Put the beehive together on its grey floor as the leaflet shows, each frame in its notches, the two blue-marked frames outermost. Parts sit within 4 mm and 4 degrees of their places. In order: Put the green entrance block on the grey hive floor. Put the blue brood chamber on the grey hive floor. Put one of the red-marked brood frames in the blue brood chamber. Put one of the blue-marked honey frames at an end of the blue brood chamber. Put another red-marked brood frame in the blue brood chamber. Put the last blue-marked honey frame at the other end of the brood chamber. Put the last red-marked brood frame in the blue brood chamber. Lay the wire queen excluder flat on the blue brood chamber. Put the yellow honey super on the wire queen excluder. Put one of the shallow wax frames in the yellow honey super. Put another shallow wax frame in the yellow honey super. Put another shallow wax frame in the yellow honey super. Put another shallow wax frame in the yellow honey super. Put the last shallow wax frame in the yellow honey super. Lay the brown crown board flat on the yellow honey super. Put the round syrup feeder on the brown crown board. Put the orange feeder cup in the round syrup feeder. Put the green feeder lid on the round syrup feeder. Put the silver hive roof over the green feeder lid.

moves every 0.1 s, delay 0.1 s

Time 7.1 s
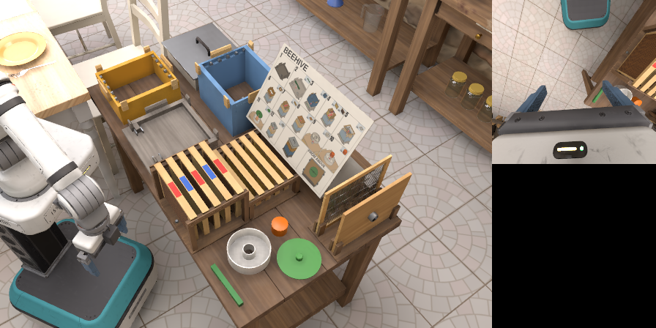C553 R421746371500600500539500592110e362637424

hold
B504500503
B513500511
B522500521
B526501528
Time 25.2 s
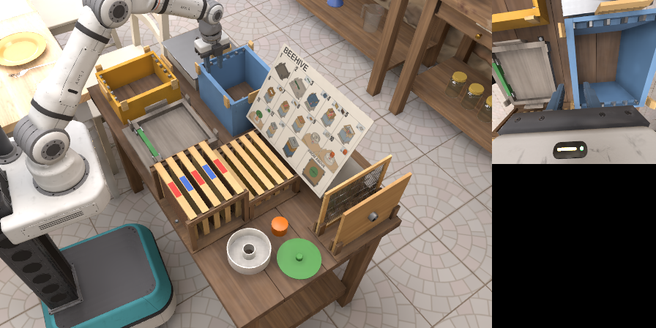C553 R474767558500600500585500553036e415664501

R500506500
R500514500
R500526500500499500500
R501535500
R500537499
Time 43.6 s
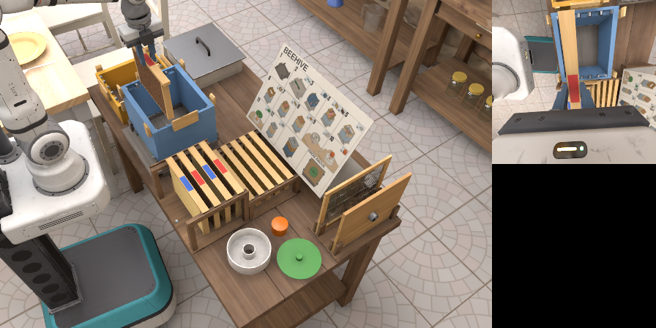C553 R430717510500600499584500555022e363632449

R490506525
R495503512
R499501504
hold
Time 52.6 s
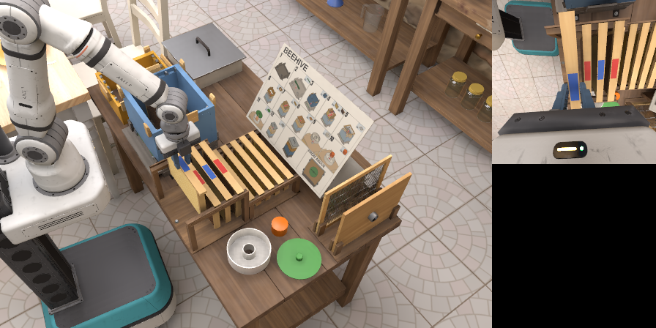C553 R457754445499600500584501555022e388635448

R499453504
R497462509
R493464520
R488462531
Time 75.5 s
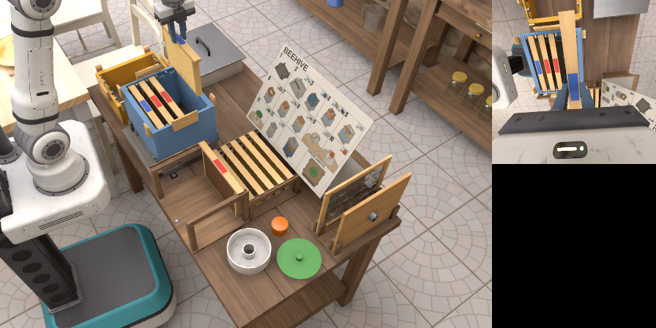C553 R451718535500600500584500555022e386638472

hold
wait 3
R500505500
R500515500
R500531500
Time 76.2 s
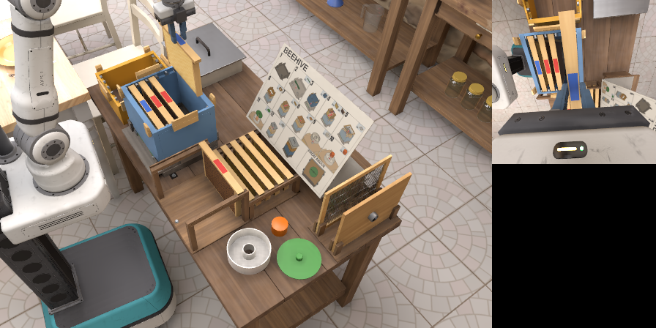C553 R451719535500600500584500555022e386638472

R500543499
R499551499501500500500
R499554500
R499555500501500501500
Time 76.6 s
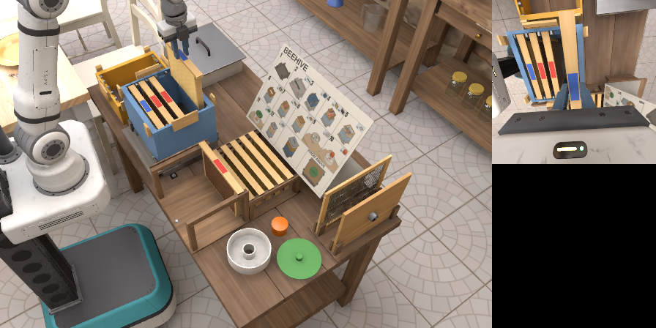C553 R451736535500600500584500555022e390639475

R499553501501500502500
R499544500
R499532500501500501500
R499519500
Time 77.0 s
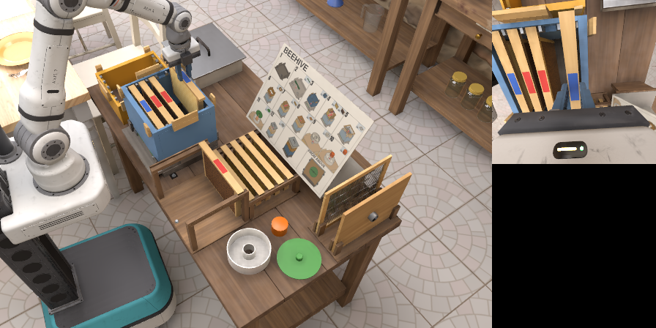C553 R451759536499600502584500555022e397644482

R500510499
R501505498
R501502497
R501501498499500499500
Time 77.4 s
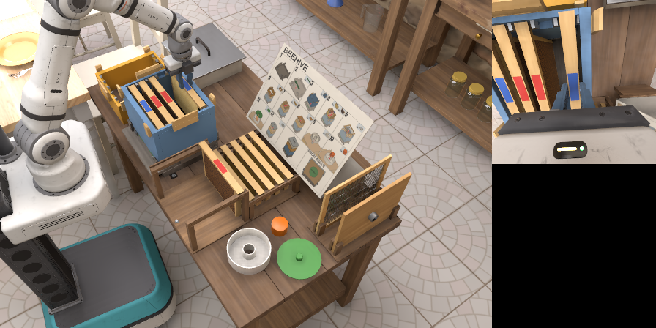C553 R451765536498600503584500555022e400646484

R500501499498500498500
R500500501498500498500
hold
hold
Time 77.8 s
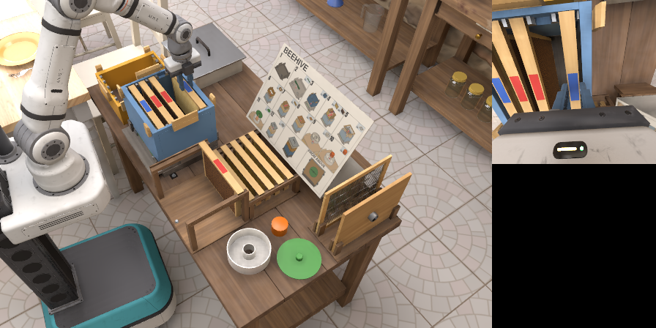C553 R451767535500600500584500555022e400647485

hold
hold
R499498499
hold
hold
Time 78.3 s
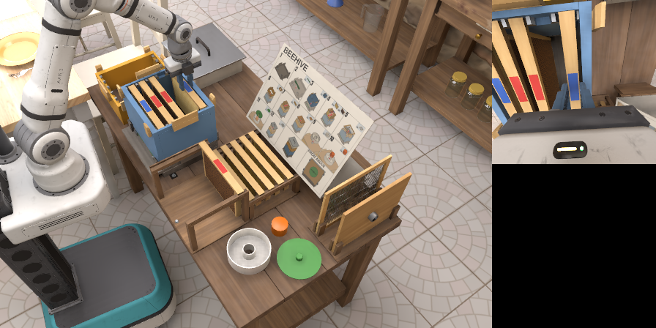C553 R451767535500600500584500554022e400647485

R499497500
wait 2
R500500499500500500510
R500500500500500500506
hold
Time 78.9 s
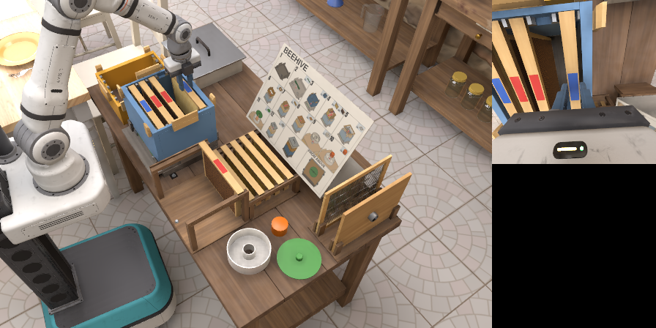C553 R451767535500600500584500554027e400647485

R499499500
R499499499
R500494499
R500487499
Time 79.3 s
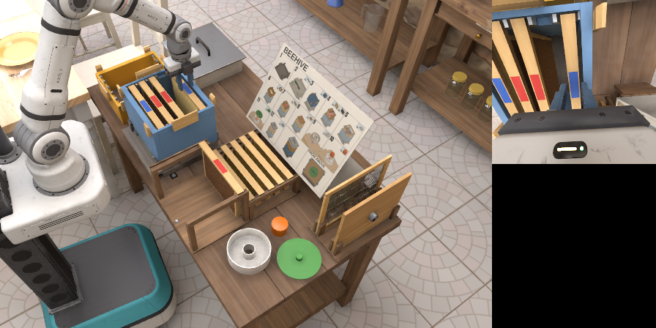C553 R451766535500600500584500555028e400647485

R501482498
R502482494
R507486483
R512490471
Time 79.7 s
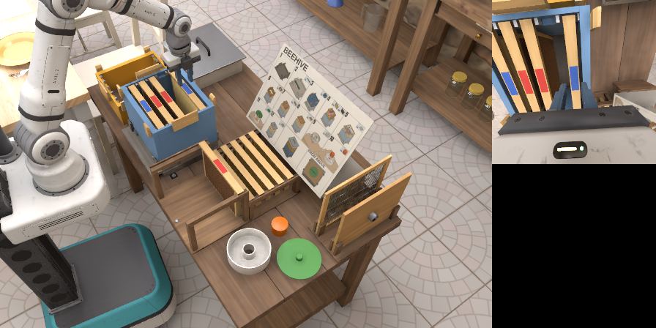C553 R452760533500600500584500555028e398644482

R517491460
R519490454
R520491451
R520493450
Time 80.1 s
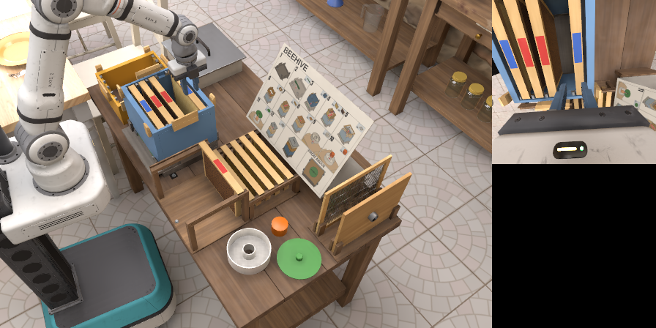C553 R458756516500600501584500555028e397642474

R520498450
R520503450
R519511452
R518519453
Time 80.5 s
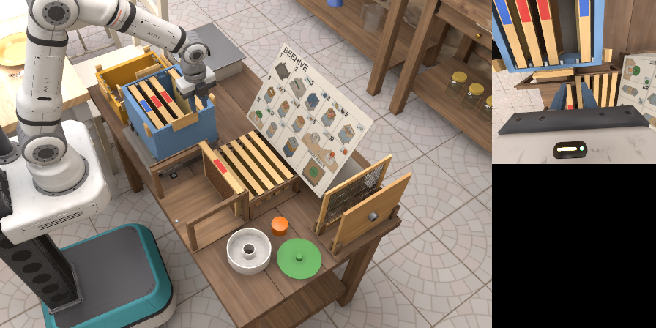C553 R466755496500600501584499554028e398640466

R518524455
R517525456
R515523461
R512519468
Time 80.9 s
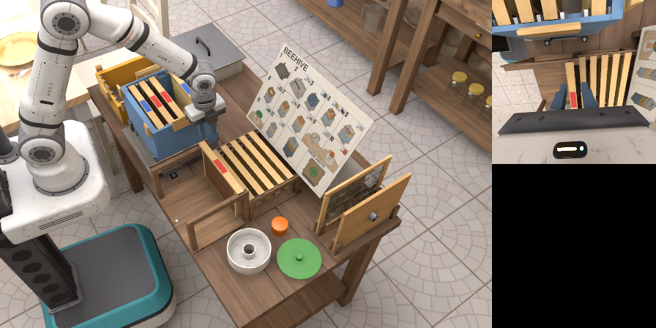C553 R473765477500600501584500554028e405642461

R508512480
R504506490
R501502496
hold
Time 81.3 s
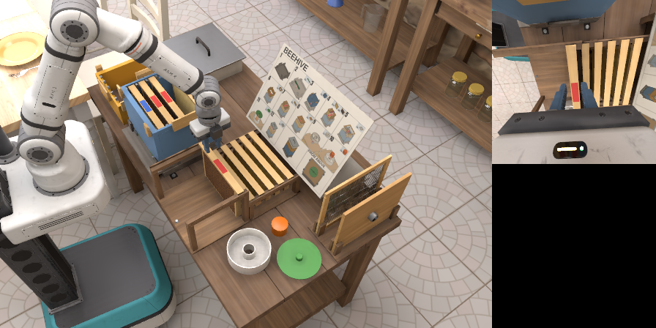C553 R476770469500600501584500554028e411645458

hold
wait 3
R502503497
R505508493
R510515487499500500500
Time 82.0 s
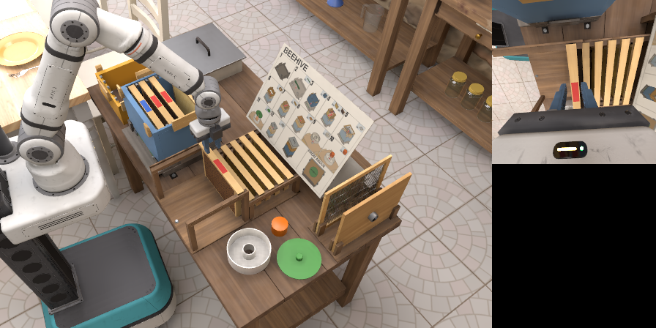C553 R476770469500600500584500555028e411645457

R513520482
R512521484
R508519488
R504515494
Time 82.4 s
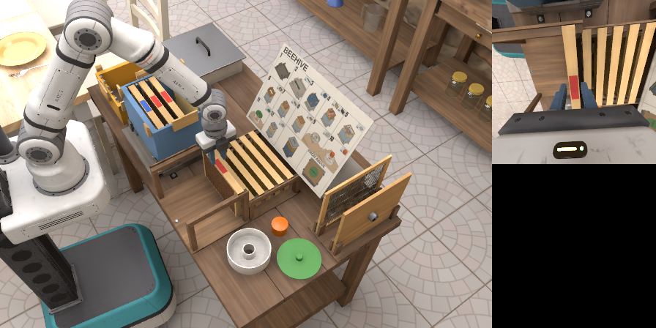C553 R481778463500600500584500554028e418649456

R501512498
R500507500
hold
hold
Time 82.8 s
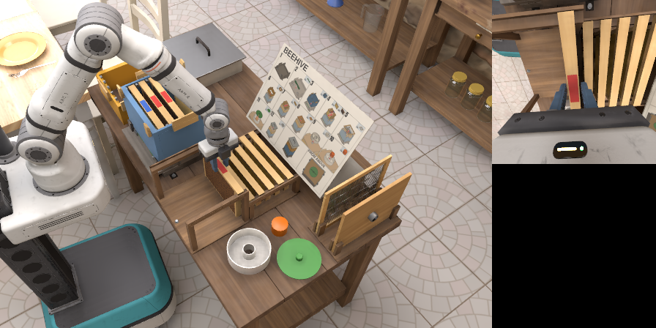C553 R482783461500600500584500554028e422652455

R500500499500500500482
hold
R500500500
hold
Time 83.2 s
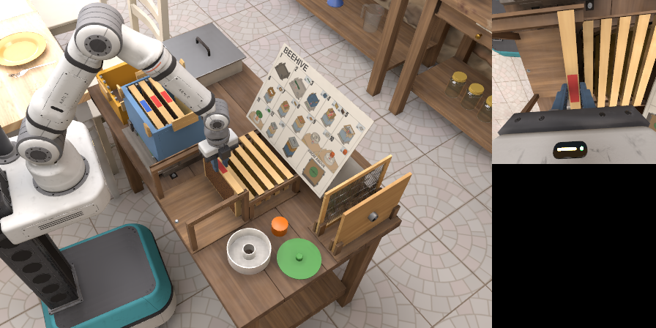C553 R482783461500600499584500554022e422652455

hold
hold
R500491500
R500481500
R500466500
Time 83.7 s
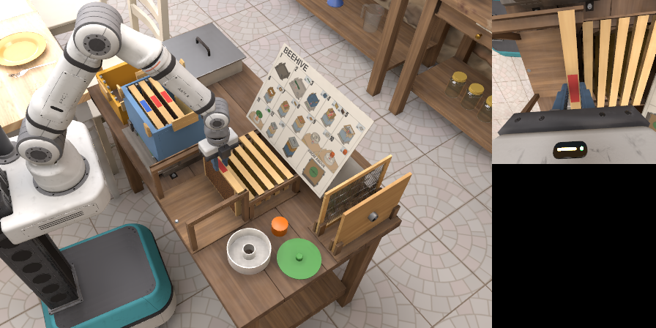C553 R482781461500600499584500554022e422651455

R499453500
R500444500
R499441500
R500441499
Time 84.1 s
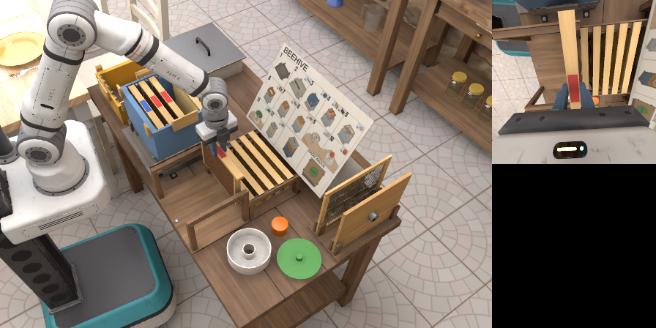C553 R482761461500600500584500555022e411645454

R500441500
R498443504
R495445511
R490448520
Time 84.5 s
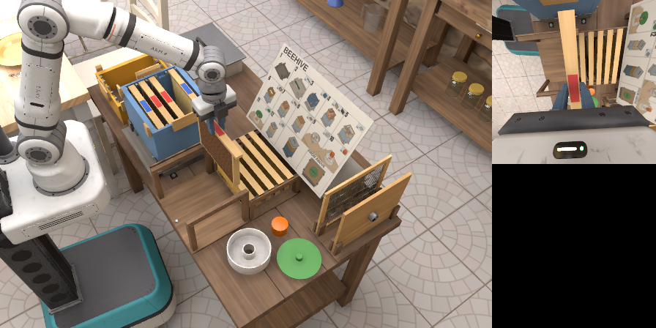C553 R481737462500600500584500555022e398639453

R485453528
R480461536
R477469542
R474480546
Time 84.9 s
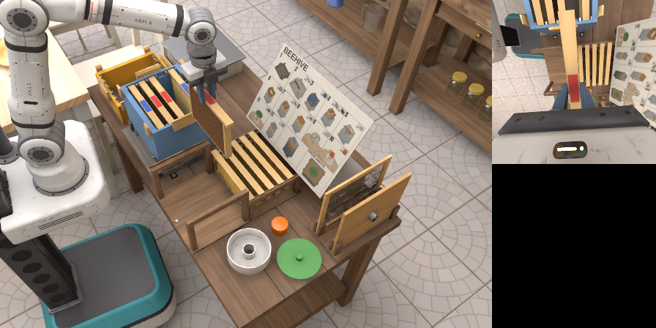C553 R475719475500600499584500555022e388636454

R472490549
R470497550
R470501551
R470502551
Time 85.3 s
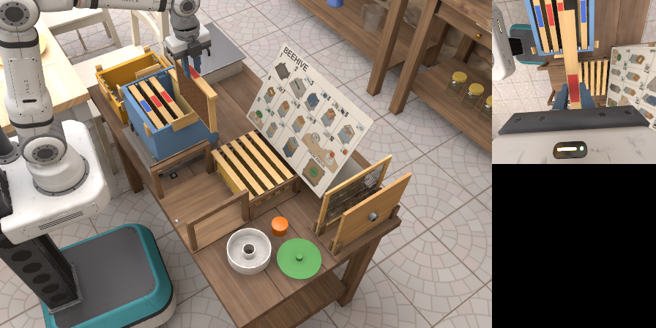C553 R463715495500600499584500555022e381634457

R470502551
R469503550
R470505549
R473507545
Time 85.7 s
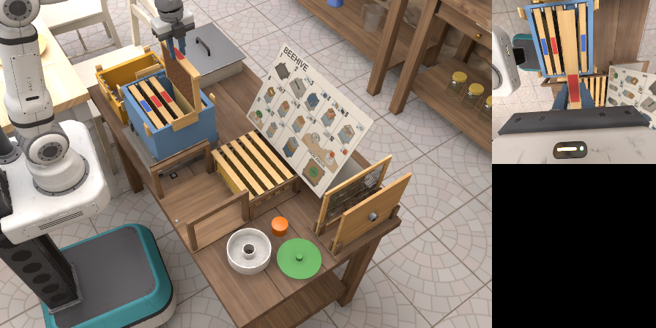C553 R451716516500600499584500555022e379634461

R478508538
R486507524
R493504511501500500500
R498501503
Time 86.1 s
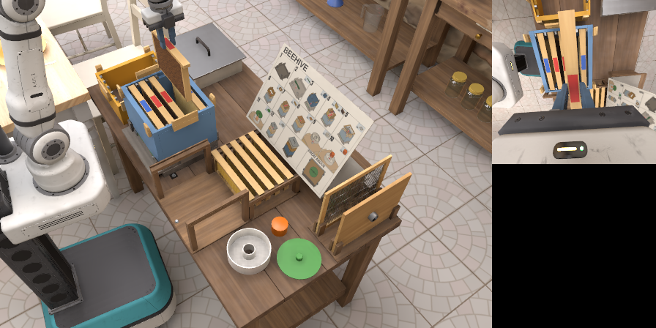C553 R443719530500600499584500555022e379635466

R500500501
hold
R500500500
hold
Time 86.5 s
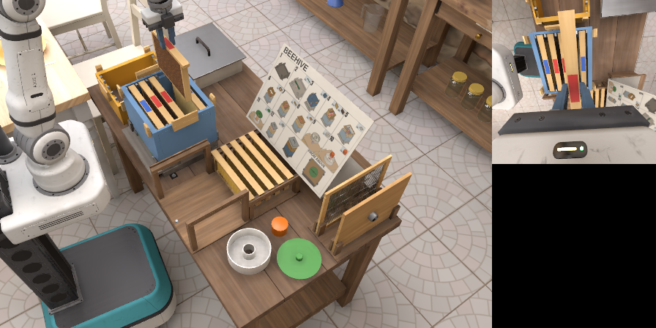C553 R443719530500600500584500555022e380635466

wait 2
R500507500
R500517500
R500532500
R500544500
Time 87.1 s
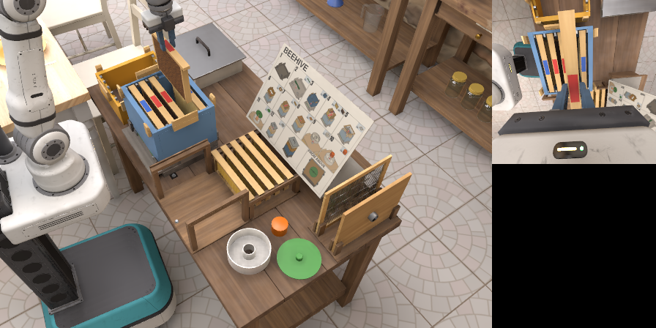C553 R443722530500600500584500555022e380635467

R500553500501500501500
R500556501
R500556501501500501500
R499554501502500501500
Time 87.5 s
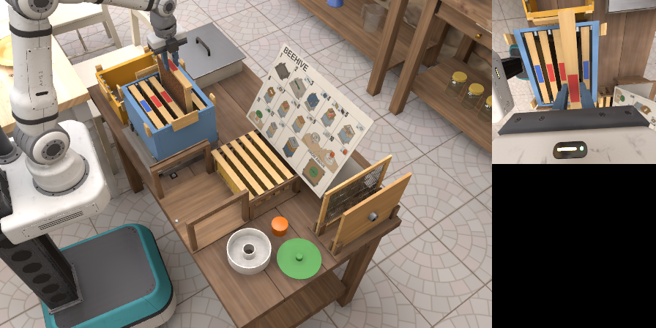C553 R443743530499600501584500555022e386638472

R499545500
R500534500501500501500
R500521500
R500513500
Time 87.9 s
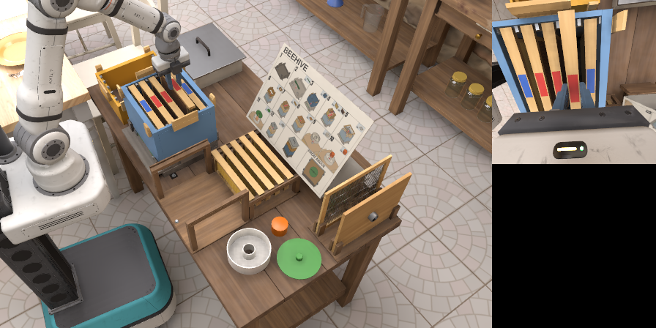C553 R443763531498600502584500555022e394642480

R500506499
R501504498
R501504498499500499500
R501506499498500498500
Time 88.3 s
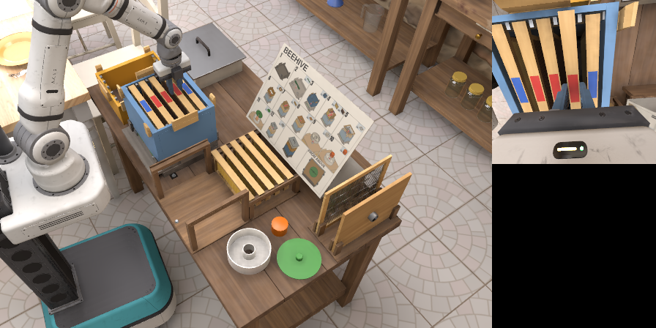C553 R443767530498600502584501555022e396643481

R499507500498500498500
R499506500
R500503500499500500500
hold
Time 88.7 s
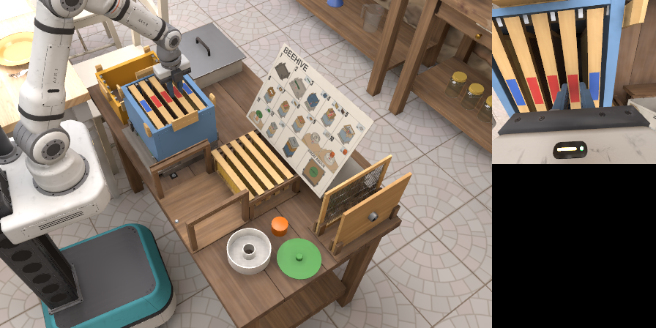C553 R443770530500600500584500555022e397644483

hold
hold
R499500500500500500510
R499500500500500500506
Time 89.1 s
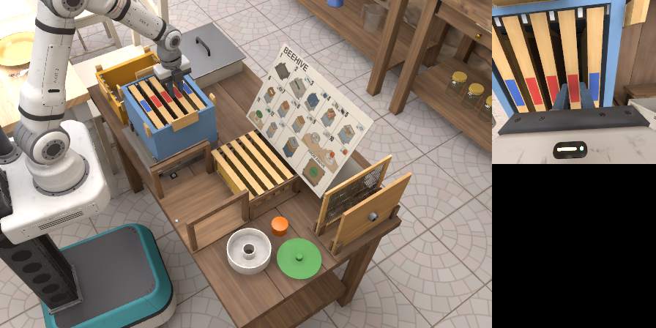C553 R443770530500600499584500555022e397645484

hold
hold
R500499500
R500493500
R501486499
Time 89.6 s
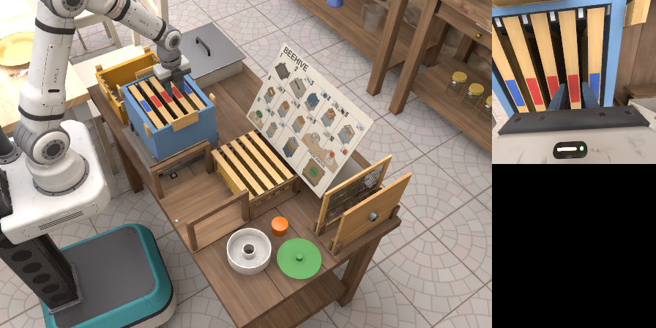C553 R443770530500600499584501555032e397645484

R503481498501501500500
R507481495503502500500
R519483488506506500500
R531486480509510500500
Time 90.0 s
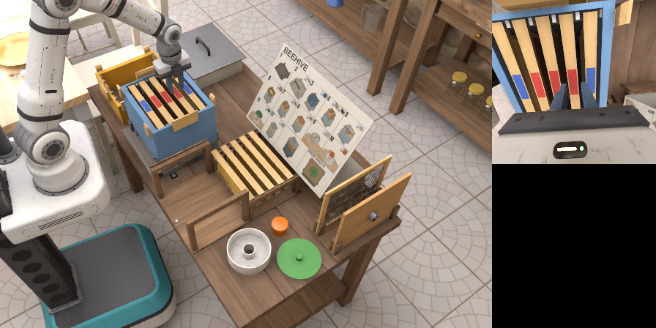C553 R444763529500600501584499554028e394642480

R540487474512513499500
R542489471513513499500
R543490469513514498500
R544492467514514498500
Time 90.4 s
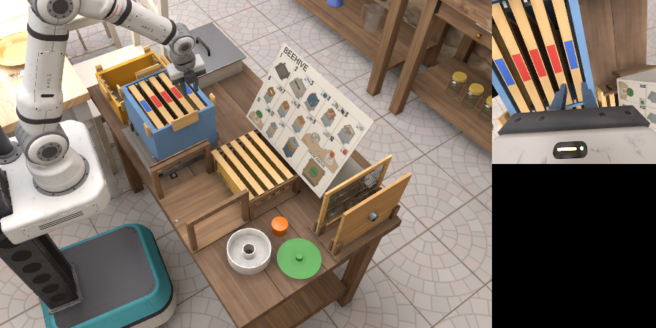C553 R459758519502599517592491538028e397641471

R543494466514514498500
R542496465513514498500
R542498464513514497500
R542499463514513497500
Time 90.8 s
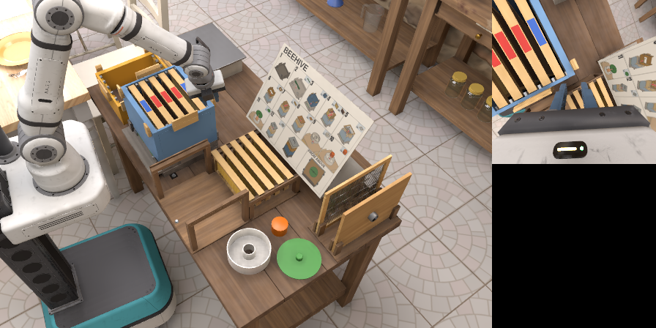C553 R477755505510593535597484516028e402641462

R541501462514513497500
R540502462513514497500
R539503462513514497500
R538503461514514497500
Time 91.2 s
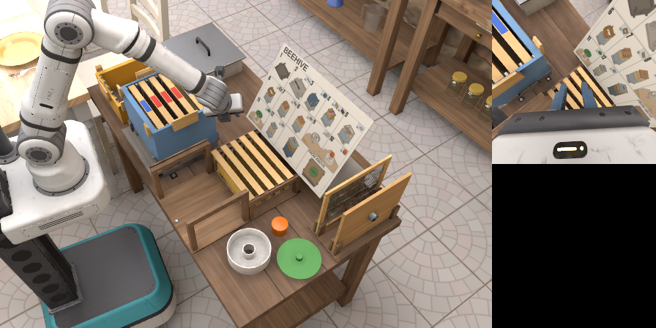C553 R493755489522584549597478493028e410644454

R537504460514514497500
R536505460514514497500
R535506460513514497500
R535507460513514496500
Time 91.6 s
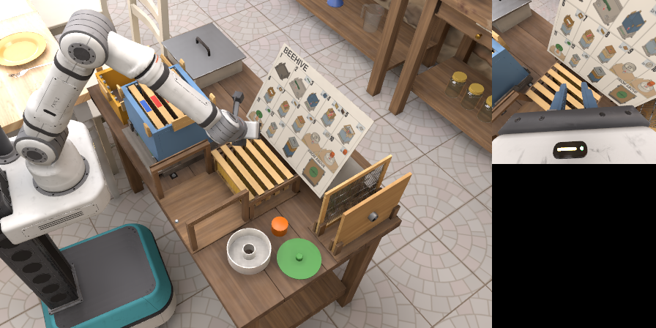C553 R509757473536572559593478470028e420650444

R534507459514514496500
R533507459514514496500
R533507459514514496500
R533508459513513496500
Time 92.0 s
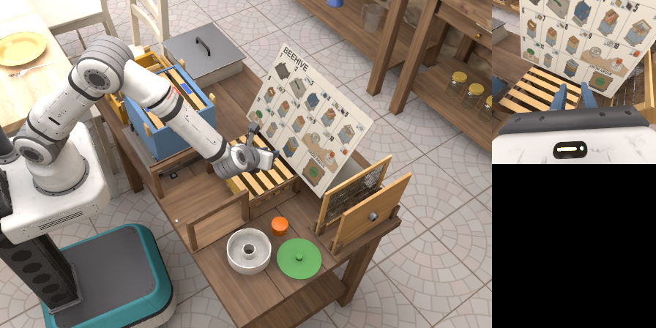C553 R523760455551558563584482448028e429659433

R532509458513514496500
R532509458513514496500
R531508458514514495500
R531508459513514495500
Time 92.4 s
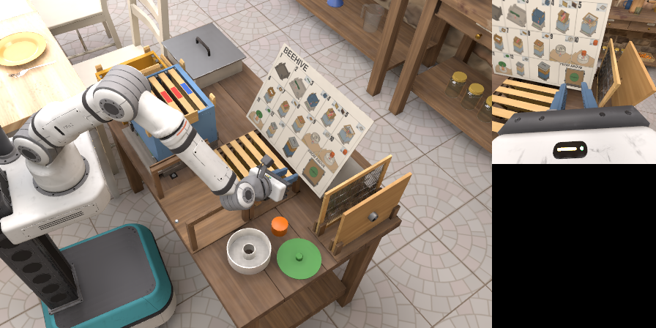C553 R536764438567543561571489430028e437670423

R528507463512513496500
R523505469510511497500
R515503481506507498500
R507502490503503498500
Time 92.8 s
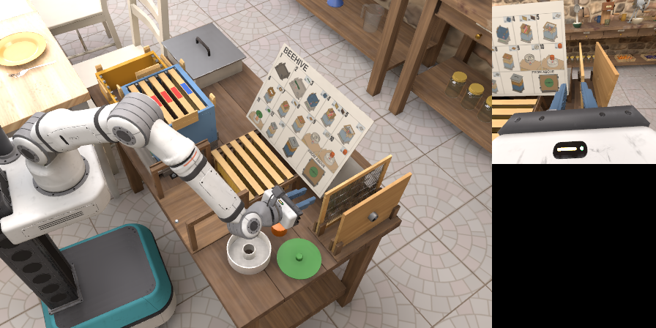C553 R547767422579528554557498418028e442681415

R502500497501501499500
hold
hold
R500500501
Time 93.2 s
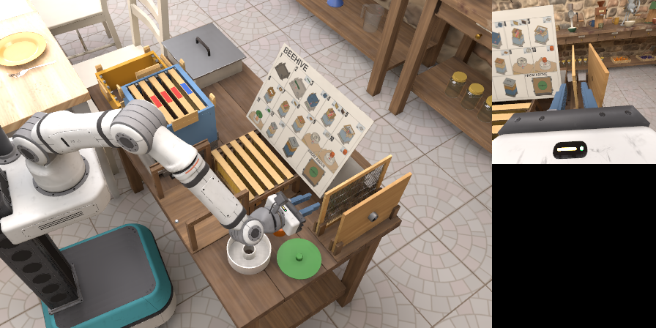C553 R549767419581526553555500416028e443684414

hold
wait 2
R505502503
R511504507
R519506513500501500500
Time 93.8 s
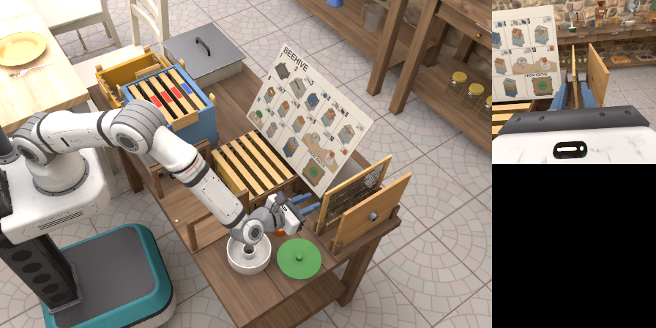C553 R550768420581526553555500416028e444684414

R523507516
R523508517
R522507514
R521507514
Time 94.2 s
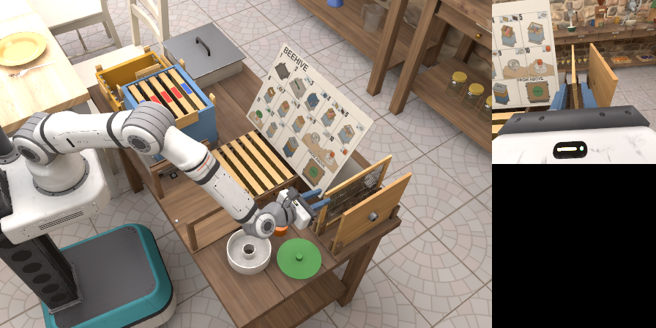C553 R559771426581526552554500416028e448690418

R520506513
R517506512
R513504509
R507502505
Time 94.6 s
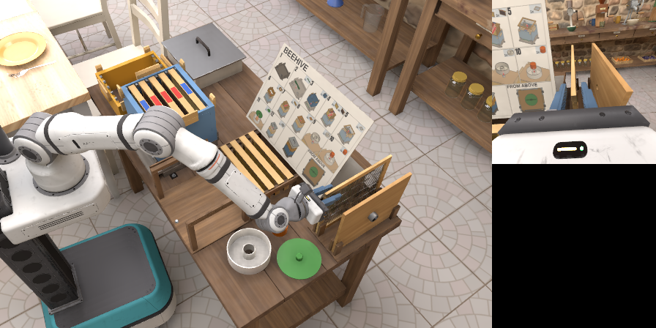C553 R567773431581526552554500416028e452696421

R503500502
hold
R500500500500500501472
R499500500
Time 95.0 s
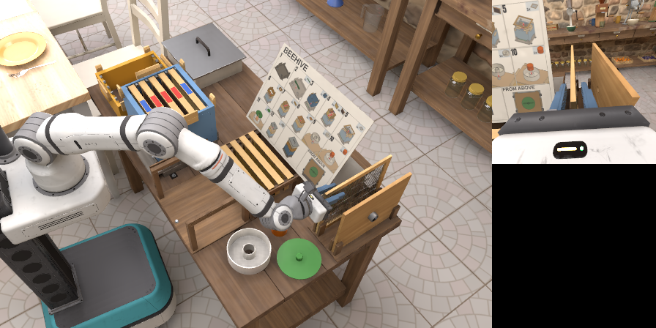C553 R569774432581526552554500416028e453698422

R499499500500500500500
hold
hold
hold
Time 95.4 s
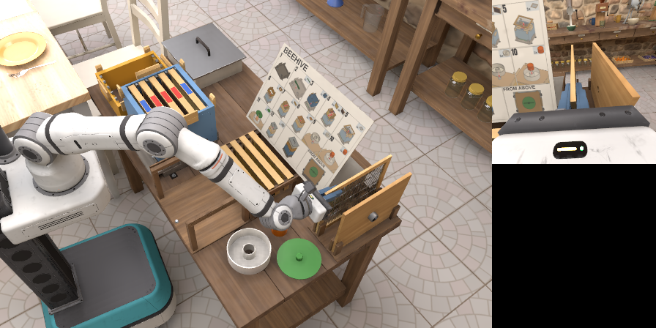C553 R569774432581526552554500416008e453697422

R500500500
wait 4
R501500500
hold
hold
hold
R500495501
R500488501
R500475500
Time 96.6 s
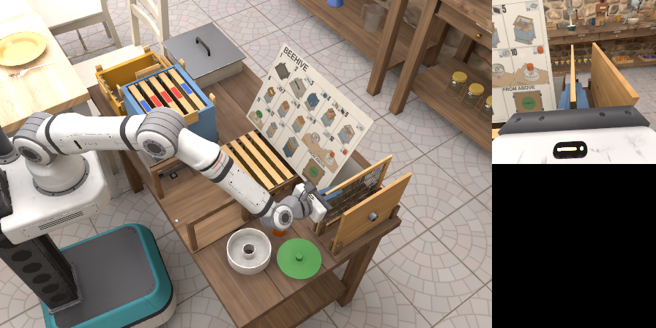C553 R569774432581527552554500416008e453697422

R499466499
R499462499
R500466500
R500477500
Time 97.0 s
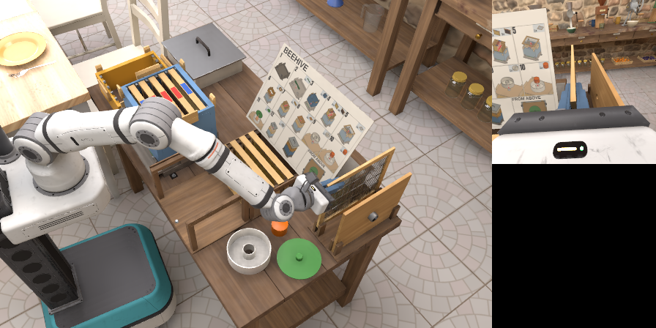C553 R569762432581527552554500416008e450689423

R500488500501500498500
R500495500
hold
hold
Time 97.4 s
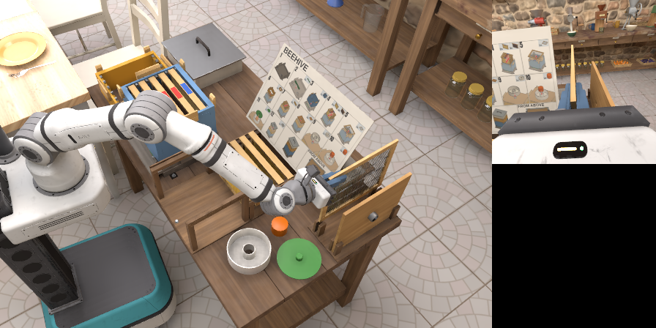C553 R569756432581526552554500416008e448686424

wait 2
R499491500500500499500
R497482499500500497500
R492469498499499491500
R487461496497499485500
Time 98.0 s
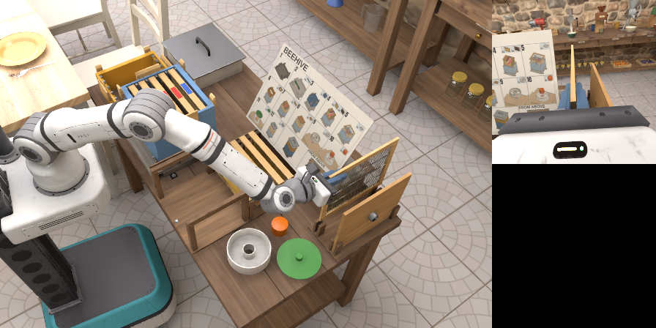C553 R569753432582525552554499416008e447684424

R483456496496498482500
R480456497496497481500
R478458498496497481500
R477460498496497481500
